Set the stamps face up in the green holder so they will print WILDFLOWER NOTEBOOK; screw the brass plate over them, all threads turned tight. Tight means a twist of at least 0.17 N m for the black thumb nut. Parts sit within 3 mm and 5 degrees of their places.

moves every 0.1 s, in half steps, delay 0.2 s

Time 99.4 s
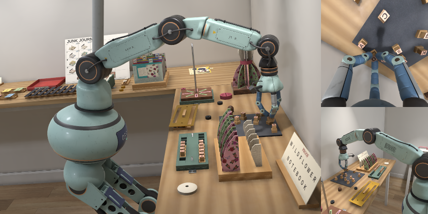C519 R585638601500600500493500600011t500486647i511506647m488508647e504555627

R378496492502546501500
R373498485502550501500
R373500480500552503500
R376502475500550503500
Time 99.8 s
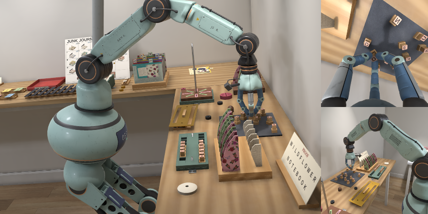C519 R563634600501600500522500597011t500486647i511506647m488508647e491532628

R376500469500550503500
R378500463500550503500
R379500459500550503500
R381500453500550503500
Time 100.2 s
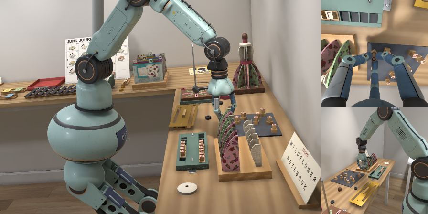C519 R536634594501600500557500582011t500486647i511506647m488508647e477518628

R386500450499550502500
R406506455499542502500
R429512464500530503500
R461522479502518501500
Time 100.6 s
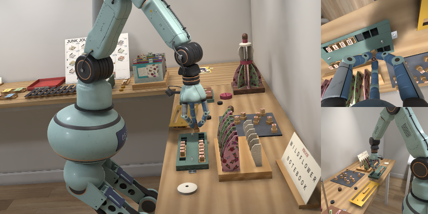C519 R510635585501600500584499555011t500486647i511506647m488508647e465510626

R486526492
R497518497
R500506500499500502500
hold
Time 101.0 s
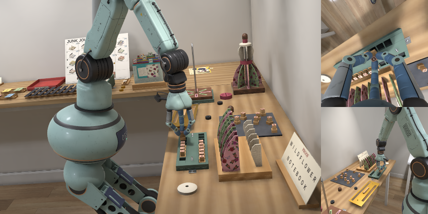C519 R500639580501600501591499542011t500486647i511506647m488508647e463511622

hold
R500510500502504501500
R502518501504508501500
R503516500503508500500
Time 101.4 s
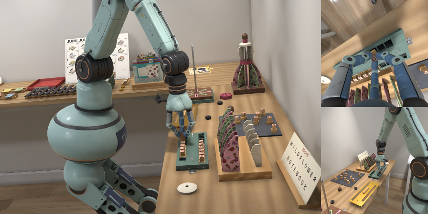C519 R500639580500600500591500542011t500486647i511506647m488508647e464511622

R504512498
R501512498500500500500
R500510500
R500510500
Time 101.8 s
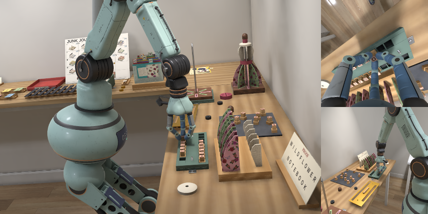C519 R501643580500600502593500537011t500486647i511506647m488508647e466513620

R499510502
hold
R500502500
Rt500501499i499500500m500498499
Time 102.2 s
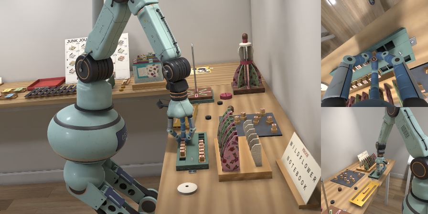C519 R501645580500600502593500538011t500486647i511506647m488508647e467514619

Rt500502499m500497499
Rt500494499i505504500m496500499
Rt500491499i505503500m494501499
Rt500487499m493503499
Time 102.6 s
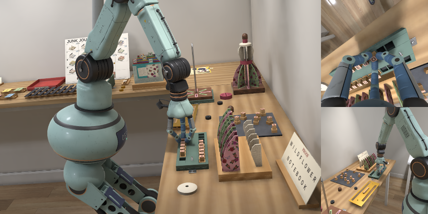C519 R501645580500600502593500538012t500485647i510506647m487508647e467514619

Rt500494500m496503500
Rt500502501i502501500m500501501
Rt500506501
Rt500506501
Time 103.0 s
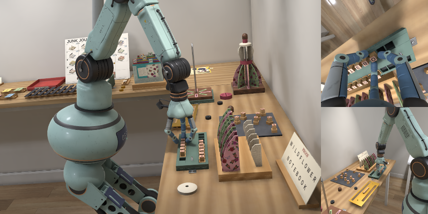C519 R501645580500600502593500538027t500474646i515509647m481510646e467514619

Rt500503500
hold
Rm501500500
hold
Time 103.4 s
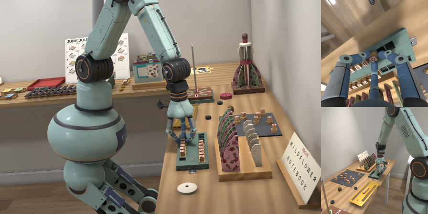C519 R501645580500600502593500538023t500480647i516510647m483510647e467514619

hold
R500486500
R502472501
R514464508
R532464521501498498500
R563476540500494497500
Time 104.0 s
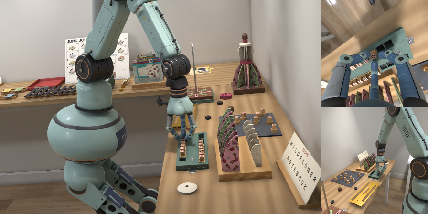C519 R501641580500600502593500538022t500480647i516510647m484510647e466513620

R586492556500492497500
R598500566500490497500
R601502569501490498500
R600500568500490497500
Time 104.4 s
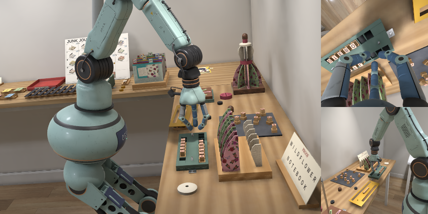C519 R513637588501600501591499541022t500480647i516510647m484510647e468512626

R600500568501490496500
R604500568501490496500
R604502568500490497500
R600502567500492497500
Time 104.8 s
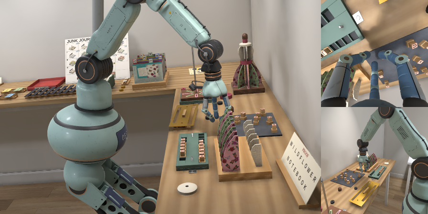C519 R538637604502600501587497549022t500480647i516510647m484510647e477517631

R601502569501492496500
R601500569499490494500
R601500566499490494500
R599502565501490496500
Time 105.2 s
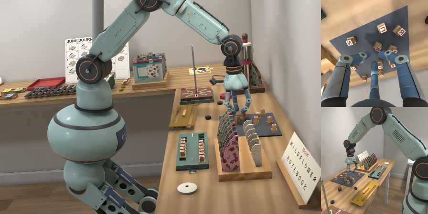C519 R560637619504600501584496554022t500480647i516510647m484510647e487525636

R593504562501492496500
R572510551500494497500
R546514532500496497500
R523510513
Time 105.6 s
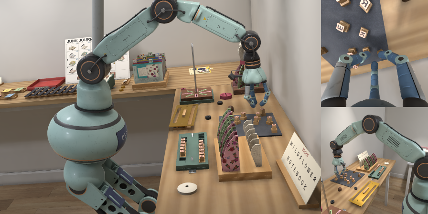C519 R579637631506600501580495559022t500480647i516510647m484510647e498538642

R507504503
hold
hold
R500514500
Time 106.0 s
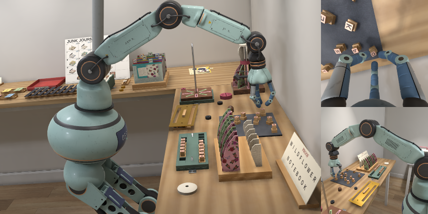C519 R585640636507600501579494561022t500480647i516510647m484510647e502543644

R500528500
R500528500
R500520500
hold
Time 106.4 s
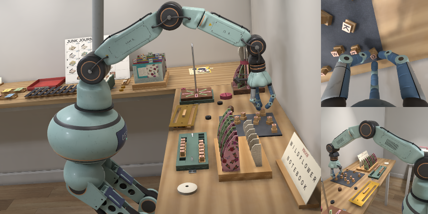C519 R585643636507600501579494561022t500480647i516510647m484510647e503545644

R500504500
hold
hold
Rt500506500i494496500m505497500
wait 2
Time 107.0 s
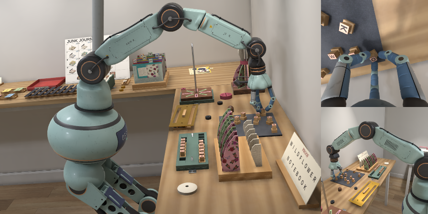C519 R585645636507600501579494561022t500481647i516510647m484510647e503546644

Rt500503499m503498499
Rt500504499m504496498
Rt500506498m506494497
Rt500507498m507493496
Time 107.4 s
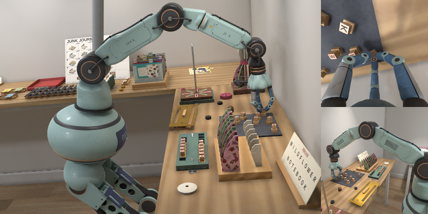C519 R585645636507600501579494561013t500485647i511506647m487509648e503546644

Rt500507497m508491495
Rt500507497i499500500m508490495
hold
hold
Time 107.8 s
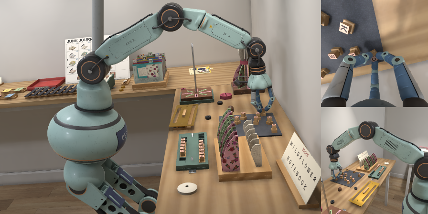C519 R585645636507600501579494561011t500486647i511506647m488508647e503546644

R500480500
R498456499
R488430493
R471418485500502500500
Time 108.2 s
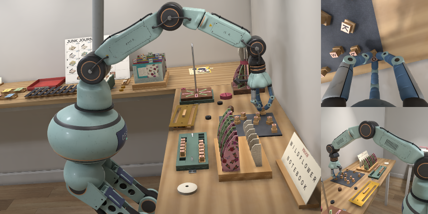C519 R585642636507600501579494561011t500486647i511506647m488508647e503545644

R440434469500504500500
R413460455499508502500
R400480442500508500500
R398494436502508501500
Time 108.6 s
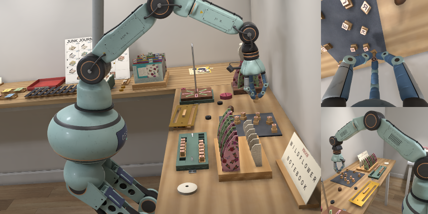C519 R579629632507600501580494560011t500486647i511506647m488508647e495533643

R400500433500510503500
R403500429499510502500
R407500428499508502500
R409500422499508502500
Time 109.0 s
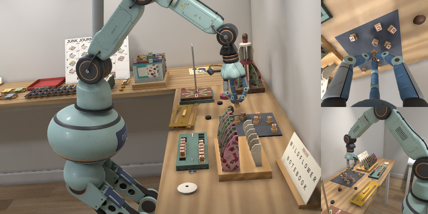C519 R554627617508600500584493553011t500486647i511506647m488508647e481519638

R414500418500510503500
R416500417500510503500
R419500412499508502500
R425504411499508502500
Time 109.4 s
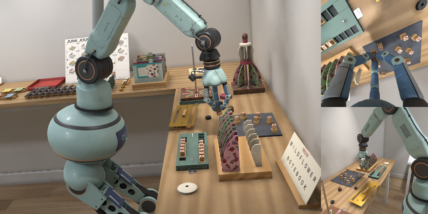C519 R537627602507600500587493548011t500486647i511506647m488508647e471512633

R434528419499508502500
R447552432499506502500
R470558458
R487550482
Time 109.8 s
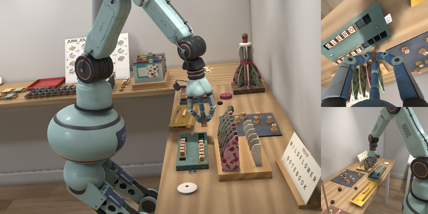C519 R519631582507600500590494542011t500486647i511506647m488508647e466511627

R497530495
R500510500498502499500
hold
R500498500500500500500
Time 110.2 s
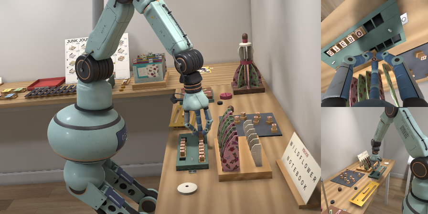C519 R516639578507600500591494542011t500486647i511506647m488508647e469515621

hold
R500500500
hold
R499508502502502501500
R499514502505504504500
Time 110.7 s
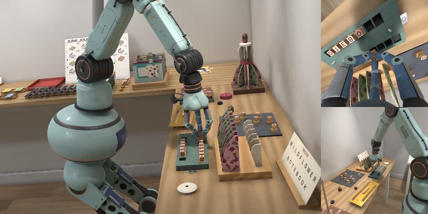C519 R516639578507600499591494541011t500486647i511506647m488508647e469515621

R500516500
R503512497
R501512498
R500512500
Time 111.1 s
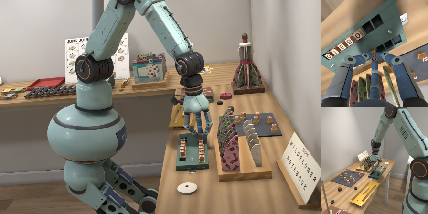C519 R516642578505600501592495540011t500486647i511506647m488508647e471517619

R500510500
R500510500
hold
hold
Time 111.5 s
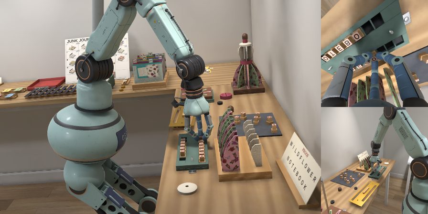C519 R516644578505600501592495540011t500486647i511506647m488508647e472518618

hold
Rt500488499i508505500m494503500
Rt500489497i508505499m491505500
Rt500490497i509505500
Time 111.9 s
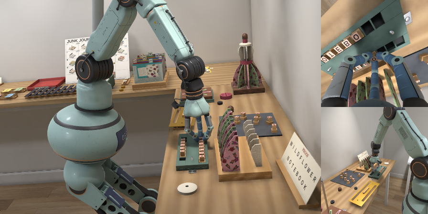C519 R516645578505600501592495540011t500486647i511506647m488508647e472518618

Rt500496499i503501500m495503500
Rt500502502i499499501m501499500
Rt500505502i498499500m503498500
Ri498499500
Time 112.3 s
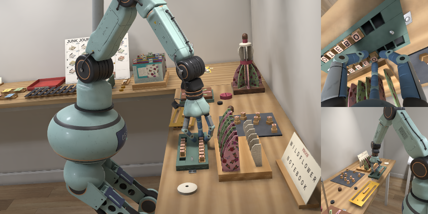C519 R516645578505600501592495540031t500475644i519511647m480512647e472518618

hold
Rt500502500m501499499
hold
hold
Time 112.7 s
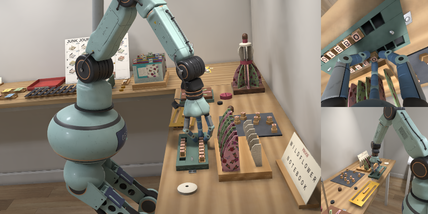C519 R516645578505600501592495540023t500481646i517510647m483510647e472518618

R500480500
R502456501
R504430508500498500500
R509418520502494501500
R525430551500482503500
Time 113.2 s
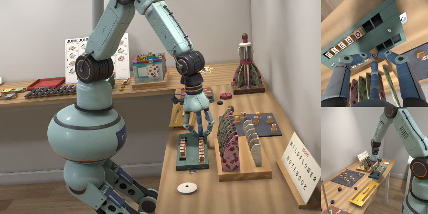C519 R516639578505600501592495540022t500481646i517510647m483510646e470516620

R546452580501470506500
R564476595501462508500
R576494594501460508500
R587502583504458508500
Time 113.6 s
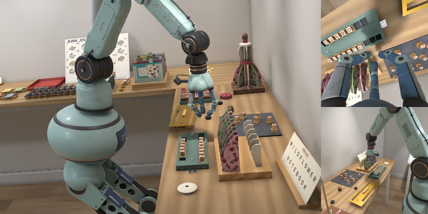C519 R524625591502600502584497554022t500481646i517510647m483510646e466510629

R598502573504458508500
R606504557505458507500
R611510543505458507500
R620536527506458505500
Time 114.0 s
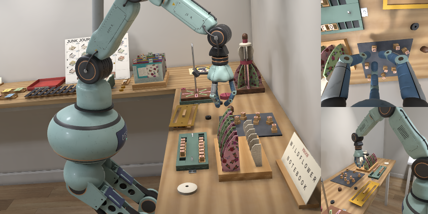C519 R543625608494600502563502578022t500481646i517510647m483510646e476515634

R623562517506460505500
R597568507505470504500
R564556500503480500500
R531532497501490498500
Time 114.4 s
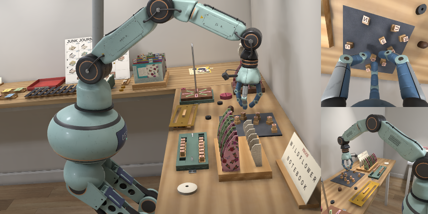C519 R568634614488599504537501593022t500481646i517510647m483510646e496536633

hold
R501500498
hold
R500502500
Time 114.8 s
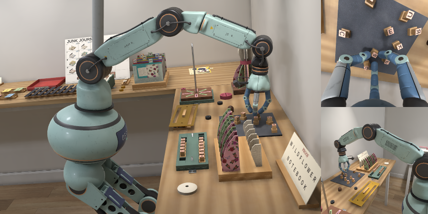C519 R574639614487599504531500595022t500481646i517510647m483510646e503549632

R501516498
R501530498
R500528500
R498522499
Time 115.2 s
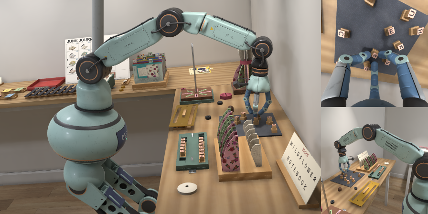C519 R574641614487599504531500595022t500481646i517510647m483510646e503550632

hold
R500504500
hold
hold
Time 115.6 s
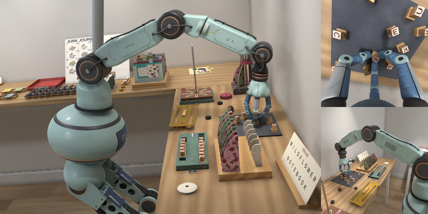C519 R574645613487599504531500595022t500481646i517510647m483510646e504552632

Rt500507500i495497499m505497500
Ri495497499
Ri496498500
Ri497499500m504498500
Ri495498500m505497500
Ri493498499m507496499
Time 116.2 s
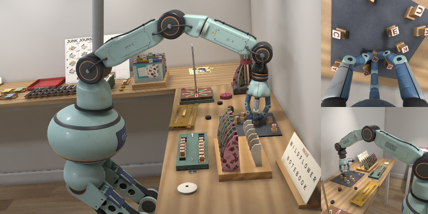C519 R574645613488599504531500595013t500487646i514507647m486508647e504552632

Ri491497498m508496498
Ri490497496m509497496
Rt500501500i489498494m510497494
hold
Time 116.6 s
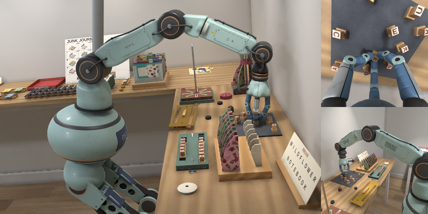C519 R574645614488599504531500595012t500488647i513507648m487506648e504552632

hold
hold
R500486500
R500470500
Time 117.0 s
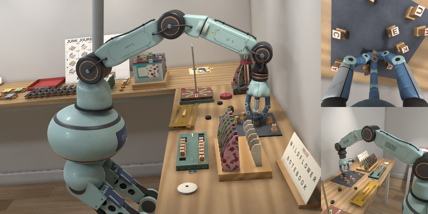C519 R574645613488599504531500595011t500488647i512506647m487505647e504552632

R497454500500504500500
R491446498498512499500
R471454495496538499500
R448472491493564499500
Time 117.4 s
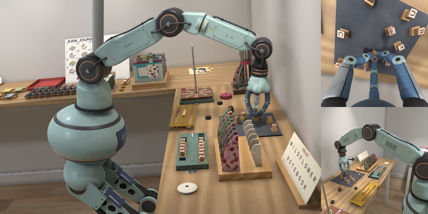C519 R574641613488599504532500595011t500488647i512506647m487505647e503549632

R430486488491586495500
R421494483491598495500
R419498479491604495500
R423500474493604497500
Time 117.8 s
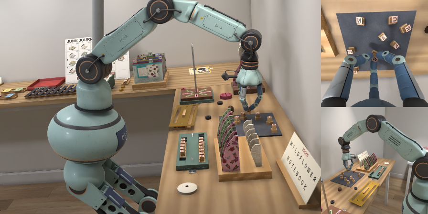C519 R564633612492600504569503572011t500488647i512506647m487505647e494534633

R424500470495606496500
R428498468497604495500
R429498464498606493500
R430500459501604493500
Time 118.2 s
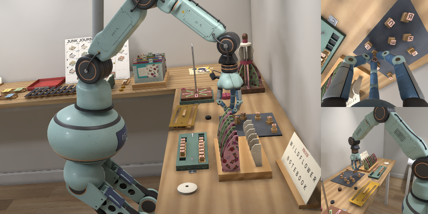C519 R549633607498600502599502513011t500488647i512506647m487505647e482521632

R433500456502604494500
R434500452505604494500
R436500449506604492500
R440502447506600492500
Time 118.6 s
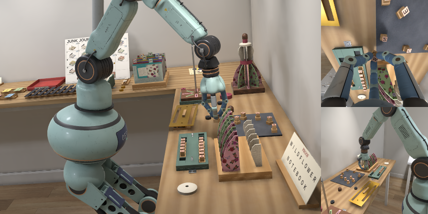C519 R532633598506600501572496431011t500488647i512506647m487505647e472514630

R448512453505586494500
R463522463505564497500
R481530479504538498500
R493530492501514498500
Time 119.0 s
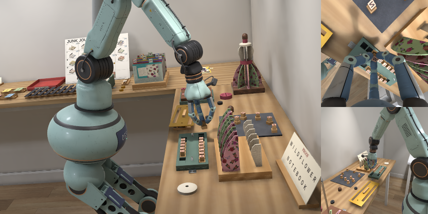C519 R519634587512599499508498400011t500488647i512506647m487505647e466510627

R498520499
hold
hold
hold
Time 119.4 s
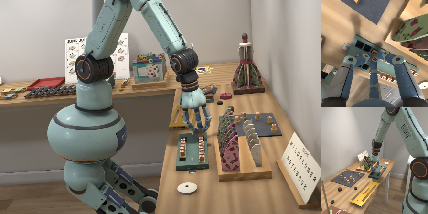C519 R517639584513599499490500400011t500488647i512506647m487505647e467512624

R504508501500496503500
R504516501501494506500
R501518498501496506500
R498514499
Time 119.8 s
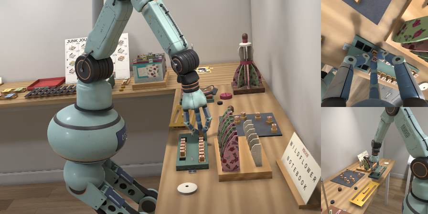C519 R517641584512599499492500400011t500488647i512506647m487505647e468513624

R497510500
R499510502
R500512500
R501512498
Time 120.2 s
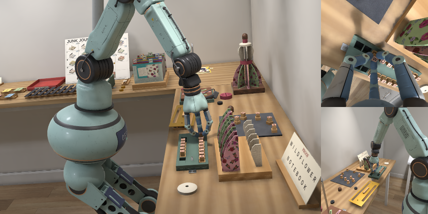C519 R517643584510600500494500400011t500488647i512506647m487505647e470515622

hold
hold
hold
Rt500491500i504502500m496502500
